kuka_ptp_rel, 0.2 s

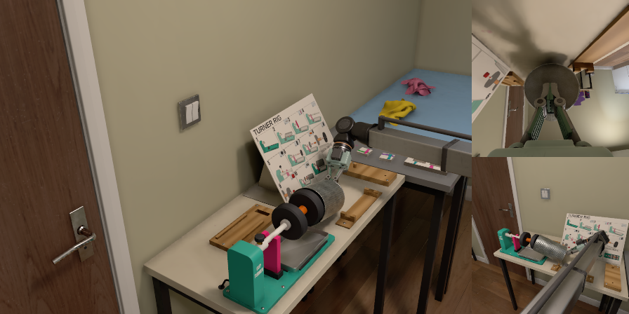R joints 10 87 236 236 50 -103 75, 937 16 77, -13 78 -61, -99 -16 0, 0. Torso joints 583. Camera 295 1297 915, 56 -70 -45, -79 -61 -5

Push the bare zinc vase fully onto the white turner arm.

PTP_REL {A1 0.34, A2 0.79, A3 -4.0, A4 -4.0, A5 0.07, A6 -0.77, A7 0.40}
